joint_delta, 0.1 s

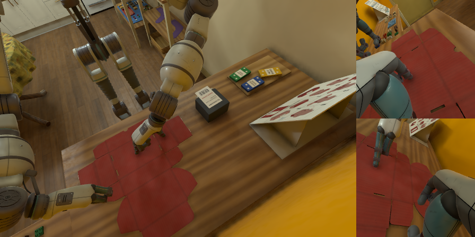R joints 39 30 -20 75 72 -76 -63, 717 -254 58, 4 9 -100, 35 93 9, 30, tips 24 23 134, 24 93 136, 9 54 93. L joints 62 34 -80 89 84 -48 -42, 602 -3 17, 1 0 -100, -6 100 0, 84, tips 22 14 151, 21 -127 153, 9 -54 93. Torso joints 559. Base. Camera 952 35 688, -49 18 -85, 50 86 -11

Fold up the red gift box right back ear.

R503500500499501499499501t501500500i500500500m499500500 L500494496493494499501484t500493502i502498499m500500500 T499 B500500500
